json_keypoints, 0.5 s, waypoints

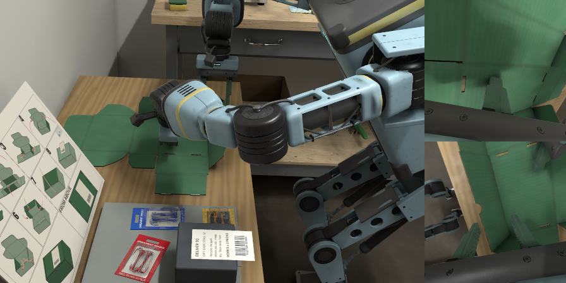R 454 -40 823, 0 13 -99, 100 -3 -1, 56. L 572 48 735, 1 -48 -88, -1 -88 48, 0. Base. Camera 496 1166 1450, -3 -84 -54, -100 0 5
{"right": {"points": [454.1, -55.7, 942.3, 415.7, -38.6, 823.7, 491.5, -40.6, 823.1]}, "left": {"points": [571.1, 104.9, 840.6, 572.3, 39.0, 739.8, 572.5, 56.6, 730.3]}, "base": [0.0, 0.0, 0.000]}

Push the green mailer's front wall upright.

{"right": {"points": [487.2, -55.6, 910.8, 447.5, -39.7, 792.5, 523.2, -38.5, 791.5]}, "left": {"points": [571.2, 103.4, 822.5, 571.8, 39.0, 720.8, 571.9, 56.7, 711.5]}}
